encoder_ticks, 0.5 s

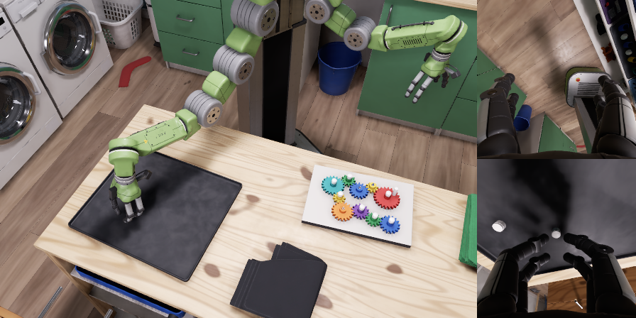R joints 74 38 9 60 142 113 54, 248 -794 42, 6 -25 -97, 97 25 0, 22, tips 18 -19 146, 18 19 146, -18 19 147, -18 -19 147. L joints 26 -34 89 62 71 -161 135, 397 349 97, 0 0 -100, 0 -100 0, 126, tips 18 74 147, 18 -74 147, -18 -74 147, -18 74 147. Torso joints 641. Base. Camera 1037 -808 1148, -55 30 -78, 52 85 -4
2891,2485,2152,2730,3665,3338,2665,22,18,-19,146,18,19,146,-18,19,147,-18,-19,147,2341,1658,3061,2759,2859,219,3590,126,18,74,147,18,-74,147,-18,-74,147,-18,74,147,641,0,0,2048

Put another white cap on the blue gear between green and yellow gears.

2891,2493,2128,2709,3694,3281,2695,14,18,-15,146,18,14,146,-18,13,146,-18,-12,146,2341,1658,3061,2759,2859,219,3590,126,18,74,147,18,-74,147,-18,-74,147,-18,74,147,641,0,0,2048
